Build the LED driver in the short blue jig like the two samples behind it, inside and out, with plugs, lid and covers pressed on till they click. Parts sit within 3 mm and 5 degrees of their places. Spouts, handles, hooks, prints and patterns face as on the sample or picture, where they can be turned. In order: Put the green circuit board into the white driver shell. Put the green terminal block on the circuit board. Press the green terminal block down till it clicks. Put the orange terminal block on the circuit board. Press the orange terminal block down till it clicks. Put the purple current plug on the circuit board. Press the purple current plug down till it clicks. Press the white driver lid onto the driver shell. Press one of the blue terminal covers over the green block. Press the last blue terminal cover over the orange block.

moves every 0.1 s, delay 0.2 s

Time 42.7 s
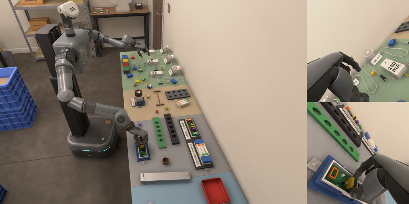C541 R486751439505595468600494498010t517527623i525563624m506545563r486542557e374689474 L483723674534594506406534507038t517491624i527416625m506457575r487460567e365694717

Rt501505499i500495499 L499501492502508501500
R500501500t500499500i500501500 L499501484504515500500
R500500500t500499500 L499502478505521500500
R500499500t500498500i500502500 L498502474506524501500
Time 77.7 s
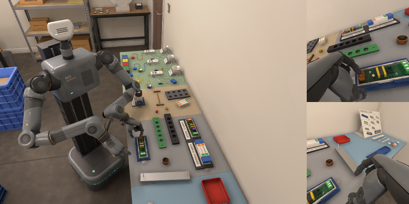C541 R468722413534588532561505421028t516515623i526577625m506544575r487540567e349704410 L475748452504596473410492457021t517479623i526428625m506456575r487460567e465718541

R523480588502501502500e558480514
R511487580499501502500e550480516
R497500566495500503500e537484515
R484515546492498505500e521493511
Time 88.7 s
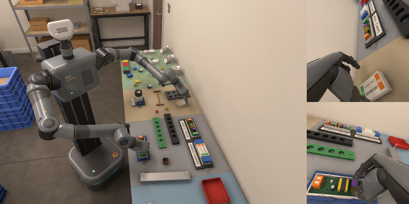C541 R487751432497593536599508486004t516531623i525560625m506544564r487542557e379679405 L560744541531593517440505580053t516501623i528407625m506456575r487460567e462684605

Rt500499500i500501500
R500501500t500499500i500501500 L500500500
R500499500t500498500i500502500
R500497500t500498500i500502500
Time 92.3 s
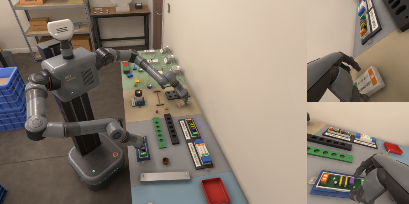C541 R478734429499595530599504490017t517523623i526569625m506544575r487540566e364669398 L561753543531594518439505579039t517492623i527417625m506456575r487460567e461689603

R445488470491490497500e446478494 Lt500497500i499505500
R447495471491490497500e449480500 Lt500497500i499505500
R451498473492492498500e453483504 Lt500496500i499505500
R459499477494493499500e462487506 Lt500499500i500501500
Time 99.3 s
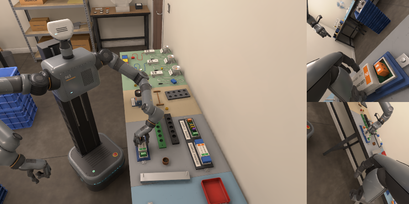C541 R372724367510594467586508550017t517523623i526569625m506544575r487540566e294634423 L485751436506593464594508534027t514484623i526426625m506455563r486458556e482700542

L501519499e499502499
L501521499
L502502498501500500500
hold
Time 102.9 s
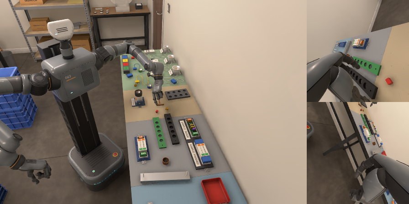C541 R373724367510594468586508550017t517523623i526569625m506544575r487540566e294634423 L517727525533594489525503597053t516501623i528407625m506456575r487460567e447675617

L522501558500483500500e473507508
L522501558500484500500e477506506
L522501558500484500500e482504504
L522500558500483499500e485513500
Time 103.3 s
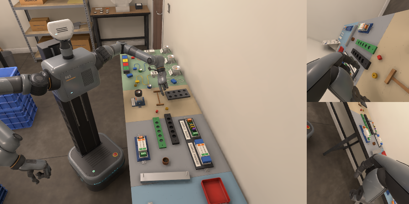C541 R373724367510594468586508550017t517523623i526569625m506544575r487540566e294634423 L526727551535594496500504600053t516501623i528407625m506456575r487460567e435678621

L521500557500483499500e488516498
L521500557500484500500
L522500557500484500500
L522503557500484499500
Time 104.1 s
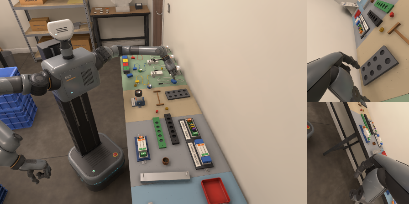C541 R373724367510594467586508550017t517523623i526569625m506544575r487540566e294633423 L544729602533594512452506588053t516501623i528407625m506456575r487460567e432684619

L506530516501493500500
L503523506501496499500
R499500500 L501513500
L500506498
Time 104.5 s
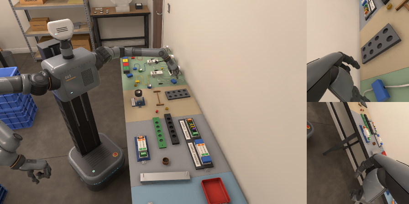C541 R373724367510594467586508550017t517523623i526569625m506544575r487540566e294633423 L549741614531593518440505580053t516501623i528407625m506456575r487460567e434688617

hold
L500500500
hold
hold
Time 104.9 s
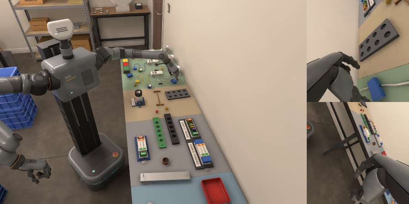C541 R372724367510594467586508550017t517523623i526569625m506544575r487540566e294633423 L549743614531593518439505579053t516501623i528407625m506456575r487460567e434689617

hold
L499499500
L499499501
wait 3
L500503500500499500500t501494501i500503500
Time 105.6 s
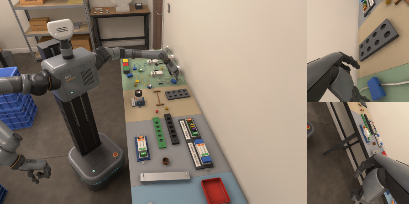C541 R372724367510594467586508550017t517523623i526569625m506544575r487540566e294633423 L549743614531593518439505579053t516501623i528407625m506456575r487460567e434689617

L499508502i500504500
L498515504499499500500
L497520505t500497500i500504500
L499522505500499500500i500504500
L502519504500499500500t500498500i500504500
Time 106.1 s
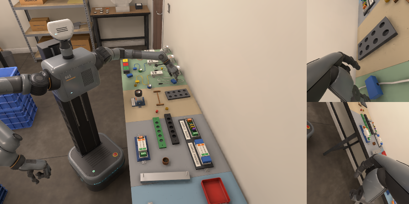C541 R372724367510594467586508550017t517523623i526569625m506544575r487540566e294633423 L548746615531593518438505579046t517496624i527410625m506456575r487460567e434690617

L502514503t500498500i500504500
L502508502i500504500
L501504501i500504500
Lt500498500i500504500
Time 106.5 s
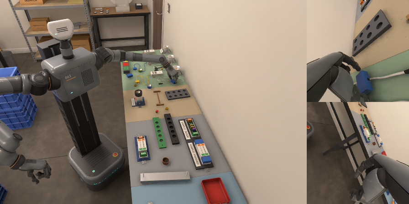C541 R372724367510594467586508550017t517523623i526569625m506544575r487540566e294633423 L548755617531593518438505578041t517493624i527416625m506456575r487460567e436694614

Li500505500
Li500505500
Lt500498500i500505500
Li500506500
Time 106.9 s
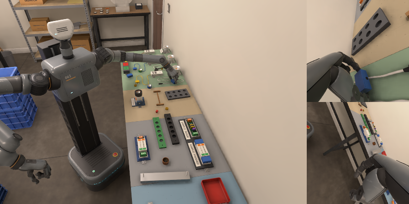C541 R372724367510594467586508550017t517523623i526569625m506544575r487540566e294633423 L549756617531593518438505578037t517491624i527420625m506456575r487460567e436694614

Lt500497500i500506500
Li499506500
Li500503499
Lt500493499i499507498m500500498r500500498
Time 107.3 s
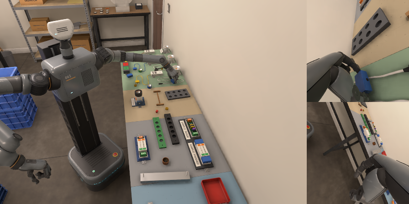C541 R372724367510594467586508550017t517523623i526569625m506544575r487540566e294633423 L549756617531593518438505578032t517490624i526427625m506456575r487460567e436694614

Lt500487499i499512497m500500497r500500497
Lt501487499m500500497r500500497
Lt502485499i499514497m500500497r500500497
Lm500500497r500500497
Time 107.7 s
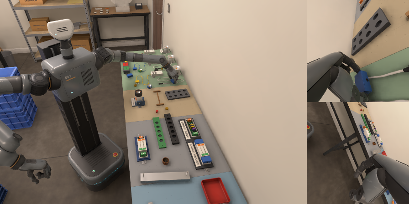C541 R372724367510594467586508550017t517523623i526569625m506544575r487540566e294633423 L549756617531593518438505578030t516489624i526428625m506456573r487460565e436694614

Lm500500497r500500497
Lm500500497r500500497
hold
L500499500m500500497r500499497
L500495500
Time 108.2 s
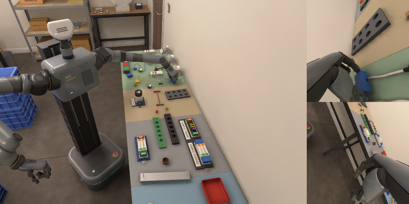C541 R372724367510594467586508550017t517523623i526569625m506544575r487540566e294633423 L549756617531593518438505578030t516489624i526428625m506456568r487460560e436694614

L500489500500501500500m500500497
L500480500500502500500m500499498r500499499e500489506
L499471499500504501500
L496461491500508501500
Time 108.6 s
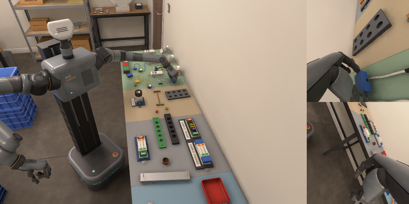C541 R372724367510594467586508550017t517523623i526569625m506544575r487540566e294633423 L549753617531593518438505578030t516489624i526428625m506456565r487459558e436693615

L493455481499512500500
L489460467499514500500
L485469454500515501500
L482480447500515501500e494492505
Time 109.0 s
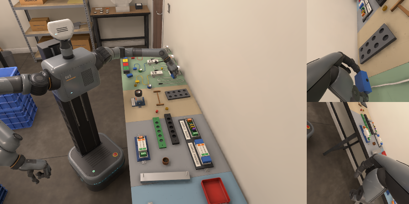C541 R372724367510594467586508550017t517523623i526569625m506544575r487540566e294633423 L547735611533594513450506586031t516489624i526428625m506455564r487458557e434686619

L482490443500516501500t504485499m500500499r500499499e496495503
L481496442500516501500e500500500
L481499442500515500500e502500499
L481501442500515500500e505499499
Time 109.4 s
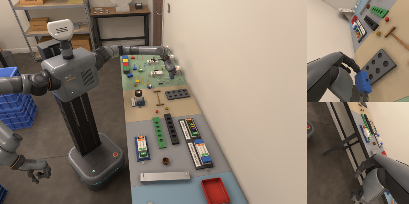C541 R372724367510594467586508550017t517523623i526569625m506544575r487540566e294634423 L539727587534594506471505596031t517489624i526428625m506455563r486457556e432684620

L481501441500515501500e510499498
L481500441500515501500e514499497
L482499442500516500500e517498496
L482500443500516500500e521497494
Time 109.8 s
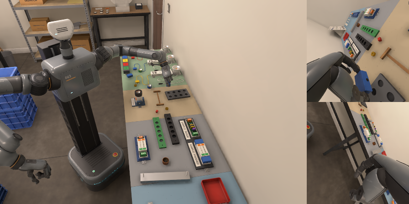C541 R372724367510594467586508550017t517523623i526569625m506544575r487540566e294634423 L531727561534594499493504600031t517489624i526428625m506455563r486457556e436683619

L481500442500515500500e524496492
L481500442500515500500e528494490
L482499443500515500500
L482499443500515500500
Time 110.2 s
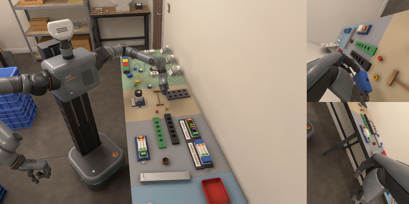C541 R372724367510594467586508550017t517523623i526569625m506544575r487540566e294634423 L524727538533594492514503599031t517489624i526428625m506455563r486457556e443682617

L482499442500515500500
L482500442500515500500
L482500442500515500500t501486498
L483499442499515501500
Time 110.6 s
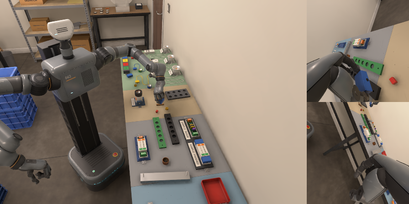C541 R372724367510594467586508550017t517523623i526569625m506544575r487540566e294634423 L516727512531594486537502593031t517489624i526428625m506455563r486457556e458678610

L483499442499515501500
L483499442499515500500
L483499442499515500500
L483499441499515501500
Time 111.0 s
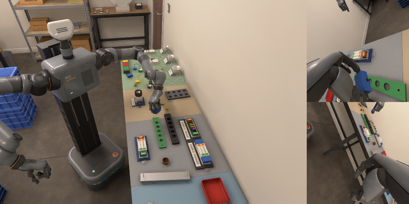C541 R372724367510594467586508550017t517523623i526569625m506544575r487540566e294634423 L507727483525594479559502580030t516489623i526428625m506455563r486457556e477682589

L483499441499516500500
L482499441499516500500
L482500442499515500500
L482502442498515500500
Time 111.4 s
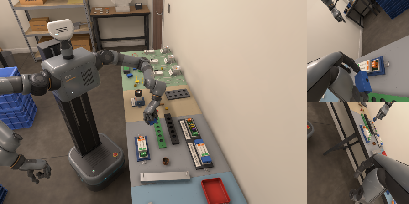C541 R372724367510594467586508550017t517523623i526569625m506544575r487540566e294634423 L499727457519594473577503564030t516489623i526428625m506455563r486457556e486690564

L483506443498515501500
L484515447498514501500
L486523454498513500500
L492529470498510500500
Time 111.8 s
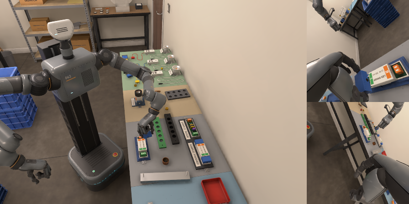C541 R372724367510594467586508550017t517523623i526569625m506544575r487540566e294634423 L491729431511594468590505544030t516489623i526428625m506455563r486457556e485693536

R501500501 L497530487498506500500
L500524498499503500500
R501499501 L501514501499501500500
L501507501t503486499
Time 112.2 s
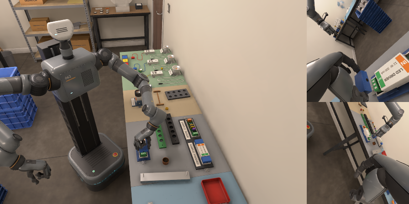C541 R373724367510594468586508550017t517523623i526569625m506544575r487540566e294634423 L487742420506593465595506531030t516489623i526428625m506455563r486457556e481695524

L500503500500500500500
R499500500
hold
hold
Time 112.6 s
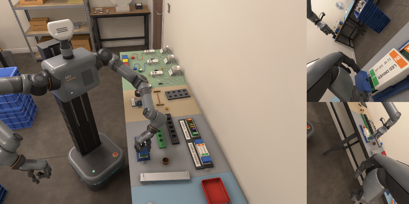C541 R373724367510594467586508550017t517523623i526569625m506544575r487540566e294634423 L487745420506593465595506530031t517489623i526428625m506455563r486457556e481695524

hold
hold
L501499500
hold
hold
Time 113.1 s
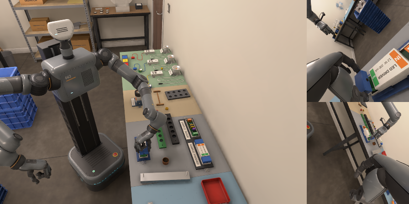C541 R373724367510594468586508550017t517523623i526569625m506544575r487540566e294634423 L487744420506593465595506530031t517489623i526428625m506455563r486457556e481695524

L500500500
hold
L499501500
L498503500
L497505501499500500500
L498505501
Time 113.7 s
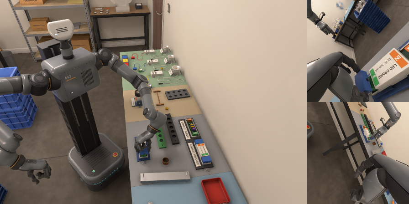C541 R373724367510594467586508550017t517523623i526569625m506544575r487540566e294634423 L487745420506593465595506530031t517489623i526428625m506455563r486457556e481696524

L500504500
L500505500
L500505500
L500505500
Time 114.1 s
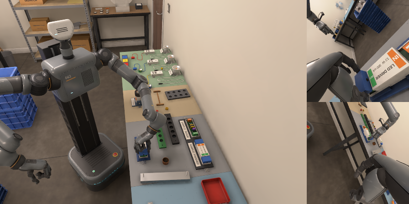C541 R373724367510594467586508550017t517523623i526569625m506544575r487540566e294634423 L487747420506593464595506530031t517489623i526428625m506455563r486457556e480697525

L500505500
L500505501
L500505501
L500506500
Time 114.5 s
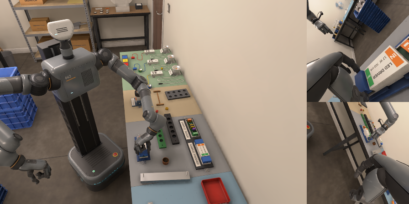C541 R373724367510594467586508550017t517523623i526569625m506544575r487540566e294634423 L487749420506593464595506530031t517489623i526428625m506455563r486457556e479697524

L500504500
hold
L500501500
hold
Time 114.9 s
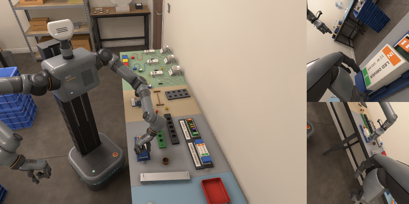C541 R373724367510594467586508550017t517523623i526569625m506544575r487540566e294634423 L487751420506593464595506530031t517489623i526428625m506455563r486457556e479698524

hold
Lt503476497i498522494m500500501r500500501
L500503500500497501500t503464492i497533487
L500505500t504462491i497535486
L500506500500498500500t506461490i497536485
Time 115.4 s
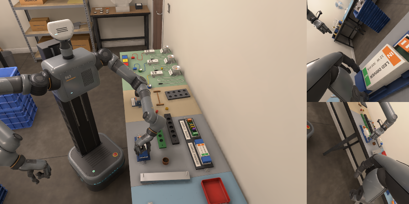C541 R372724367510594467586508550017t517523623i526569625m506544575r487540566e294634423 L487751420506593464594507532030t516488623i526429625m506455564r486457557e479698524

L501508500
L501510500
L501512499
L501514499
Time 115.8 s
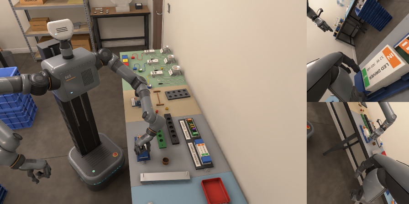C541 R372724367510594467586508550017t517523623i526569625m506544575r487540566e294634423 L486752420507593463594507534029t514488623i526429625m506455564r486457557e479699525

L501516499t506462490m500500499r500500499
L501518499
L501520499
L502522499
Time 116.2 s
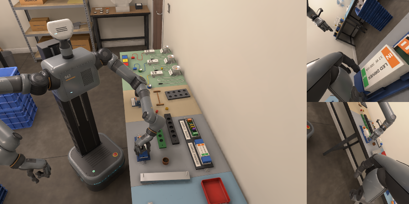C541 R372723368510594467586508550017t517523623i526569625m506544575r487540566e294634423 L486752420507593463594507534029t513488623i526430624m506455563r486457556e478699525

L502503498501500500500
L502502498
hold
hold
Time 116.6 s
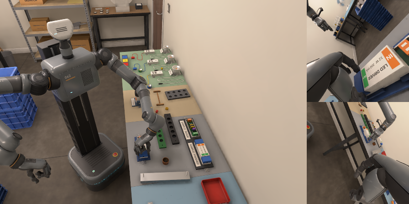C541 R372724367510594467586508550017t517523623i526569625m506544575r487540566e294634423 L486752420507593464594507534029t513488623i526430624m506455563r486457556e479699525

hold
hold
L501503498501501500500t505469494i497529489
Lt502488499i499512497
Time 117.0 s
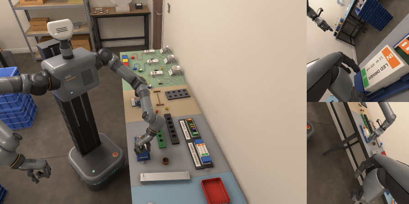C541 R372724367510594467586508550017t517523623i526569625m506544575r487540566e294634423 L486752420507593464594507534029t513488623i526430625m506455563r486457556e479699525

L501502498t500501500i500499500
L501501499t500501500
L501500499t500501500i500499500
R501501500 L502497499t500502500i500499500
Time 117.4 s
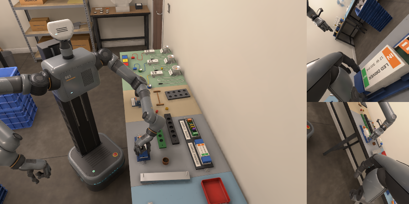C541 R372724367510594467586508550017t517523623i526569625m506544575r487540566e294634423 L486752420506593464594507534032t513490623i526428625m506455563r486457556e479699525

L501491500t500504500i500495500m500500501r500500501
L500485501500500499500t502506500i501487500m500501506r500501505
L501474503500500498500t503509500i502482500m500500506r500503506
L502463508501500497500t503508500i501485500m500500506r500502507
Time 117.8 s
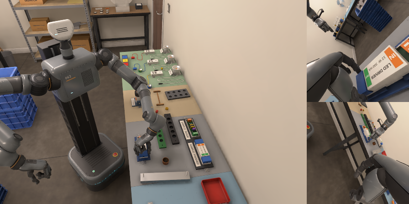C541 R373724367510594467586508550017t517523623i526569625m506544575r487540566e294634423 L487748420507593464594506534039t513494623i526421625m506456565r486457558e480698525

L506460523503500495500t502504501m500500506r500501505
L510463539504501493500i500498500r500500504
L514473552504501493500m500500503
L517485558505500494500m500500502e511487549
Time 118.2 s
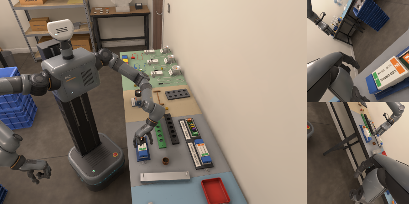C541 R373724367510594468586508550017t517523623i526569625m506544575r487540566e294634423 L490732429514593467594497533053t516501624i528407625m506456573r487460565e485693535

L518494560506500494500r500500501
L517498560506501494500
R499500499 L517500560507501495500
L518500560508500496500
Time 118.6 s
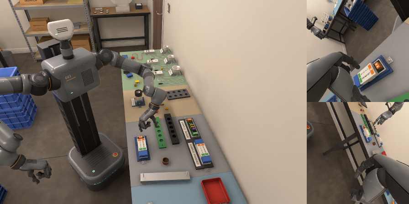C541 R373724367510594468586508550017t517523623i526569625m506544575r487540566e294634423 L498727456523594474594486532053t517501624i528407625m506456575r487460567e488688557

L518500561508500496500
L519501561509501496500
L519501561509501496500
L518500558509500497500
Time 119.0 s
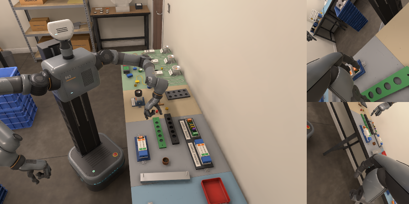C541 R372724367510594468586508550017t517523623i526569625m506544575r487540566e294634423 L505727479529594483592477530053t517501624i528407625m506456575r487460567e486682572

L516500551509500498500
L513500542508500498500
L509501529506500499500e494482513
L506500517
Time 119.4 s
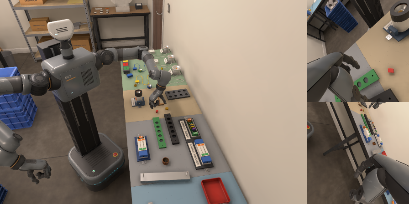C541 R372724367510594468586508550017t517523623i526569625m506544575r487540566e294634423 L512727503533594494591469527053t517501624i528407625m506456575r487460567e482672586

L503500508502500500500
hold
hold
hold
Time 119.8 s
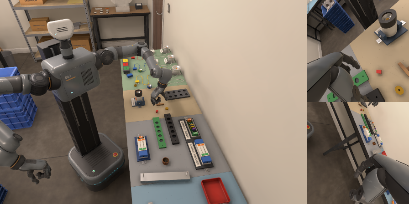C541 R372724367510594467586508550017t517523623i526569625m506544575r487540566e294633423 L514727510534594499591467525053t517501624i528407625m506456575r487460567e480666590

hold
B500500501
B499500508
B496500521
R501499501 L500500502 B493500537
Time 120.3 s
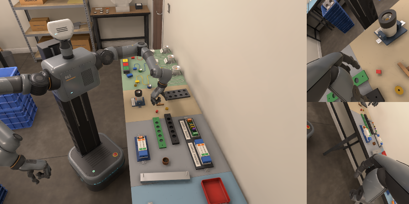C541 R373724367510594468586508551017t517523623i526569625m506544575r487540566e295633423 L514727511534594499591467525053t517501624i528407625m506456575r487460567e480666591

B491500551
R501499502 B489499561
R502500501 L500500502 B487499568
B487499572
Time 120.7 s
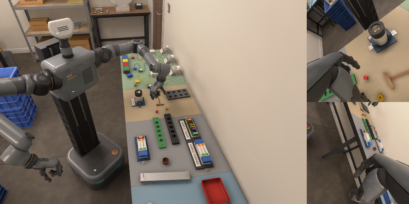C541 R392724372515594469578508562017t517523623i526569625m506544575r487540566e307633416 L512727534534594504587467538053t517501624i528407625m506456575r487460567e466666608

B487499573
B487499570
B487499565
B489499556
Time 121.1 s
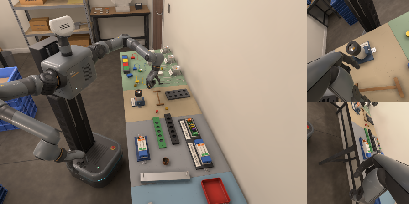C541 R420724385521594473562508578017t517523623i526569625m506544575r487540566e327633408 L501727569532594511576467556053t517501624i528407625m506456575r487460567e440666631

B492499545
R499500499 L500500498 B494500531
B496500517
R499501498 L501500498
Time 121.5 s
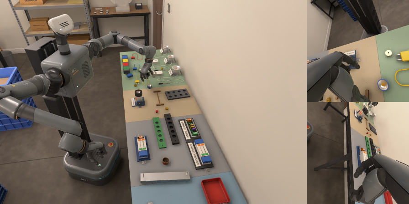C541 R436724396525594476550508586017t517523623i526569625m506544575r487540566e341633406 L490727590530594515567467566053t517501624i528407625m506456575r487460567e421666643

hold
hold
hold
hold
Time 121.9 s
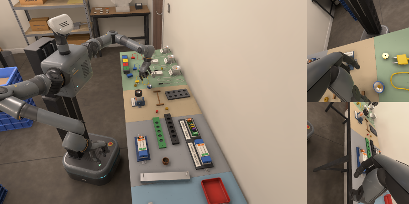C541 R437724396525594477550508586017t517523623i526569625m506544575r487540566e341633406 L489727591530594516567467567053t517501624i528407625m506456575r487460567e420666644

hold
L496500504501500500500
L491500510503500500500
L482501520505500501500
